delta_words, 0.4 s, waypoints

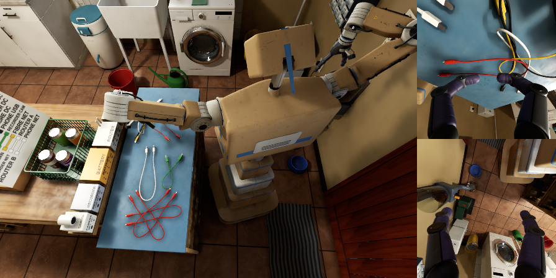R 593 811 850, 0 100 0, -97 0 -24, 126, tips 0 -74 146, 0 74 147. L -356 996 643, 18 96 20, -75 0 66, 29, tips 0 26 131, 0 -19 131. Base. Camera 1077, -3 88 48, 100 3 0

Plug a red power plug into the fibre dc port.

R right 0 L right 25 down 9 near 14 cw 35 close 12t500496499i500504499 B500500500
